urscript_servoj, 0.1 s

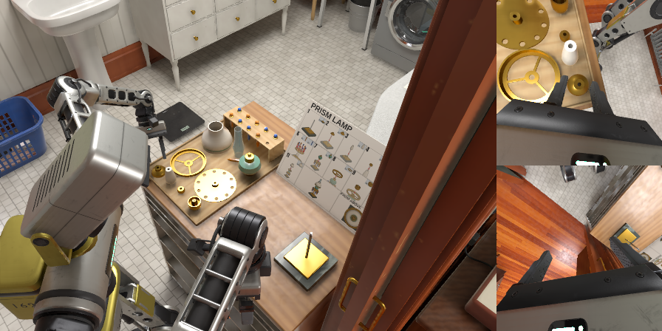R joints 133 31 -102 95 -52 97 -117, 388 -110 399, 0 0 -100, 0 100 0, 110. L joints 72 122 -113 85 -43 74 -132, 102 546 76, 16 -55 -82, -96 -27 0, 43. Torso joints 445. Base. Camera 378 -453 1151, 3 66 -75, 100 -5 0
servoj([2.3251, 0.5326, -1.7840, 1.6660, -0.9145, 1.6994, -2.0343]) # right
rq_move(0) # right
servoj([1.2485, 2.1250, -1.9685, 1.4910, -0.7443, 1.2873, -2.3111]) # left
rq_move(156) # left
set_torso([0.445])
set_base([0.000, 0.000, 0.0000])

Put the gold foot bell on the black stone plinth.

servoj([1.2491, 2.1261, -1.9749, 1.4987, -0.7452, 1.2779, -2.3101]) # left
set_base([0.000, 0.000, 0.0001])
